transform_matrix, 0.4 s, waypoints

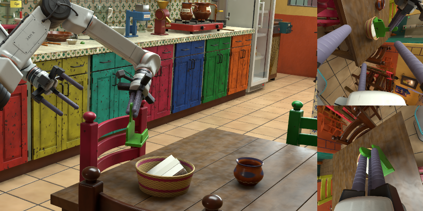R 457 -509 1013, -76 -31 -57, -39 92 0, 14. L 424 -266 1010, 21 -86 -47, 11 -46 88, 116. Camera -951 -1524 1448, 82 53 -23, 55 -83 5
right matrix: -0.529 -0.385 -0.756 0.457 -0.223 0.923 -0.314 -0.509 0.819 0.002 -0.574 1.013; gripper: 0.014
left matrix: 0.971 0.114 0.210 0.424 0.239 -0.457 -0.857 -0.266 -0.002 0.882 -0.471 1.010; gripper: 0.116

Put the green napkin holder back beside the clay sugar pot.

right matrix: -0.383 -0.744 -0.548 0.484 -0.425 0.668 -0.610 -0.629 0.820 -0.001 -0.572 1.016; gripper: 0.008
left matrix: 0.971 0.114 0.210 0.423 0.239 -0.456 -0.857 -0.265 -0.002 0.883 -0.470 1.011
